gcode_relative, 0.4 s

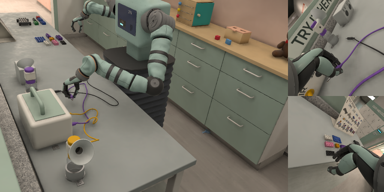R 133 -564 117, 0 0 -100, 68 -74 0, 26, tips 13 20 104, 18 59 105, 4 59 105. L 453 151 49, 1 3 -100, -86 52 0, 9, tips 12 -27 104, 18 -49 105, 4 -49 105. Base. Camera 832 1183 708, -53 -68 -51, -82 56 11

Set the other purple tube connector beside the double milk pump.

T1 G91 G1 X0.0 Y0.0 Z0.0 A0.0 B0.0 C0.0 S26.3
T2 G91 G1 X1.6 Y-8.7 Z-2.5 A-0.4 B-0.1 C-15.8 S0.0
T2 M100 (thumb) 1.3 -8.0 -3.1
T2 M100 (index) 0.4 5.1 -2.0
T2 M100 (middle) -0.3 4.0 -2.3
